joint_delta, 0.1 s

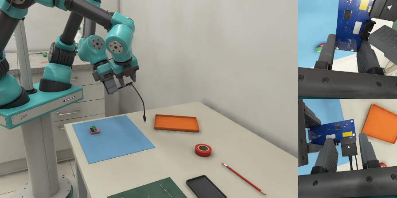R joints -21 43 81 10 61 49, 648 -8 228, -13 45 -89, 55 77 31, 39. L joints -30 37 122 -90 29 -21, 594 -38 181, 51 -4 -86, 65 -64 42, 39. Camera 1186 -780 523, -46 81 -37, 86 50 4

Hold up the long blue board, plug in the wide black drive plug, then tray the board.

R500500501499499500503 L500500500500500500490
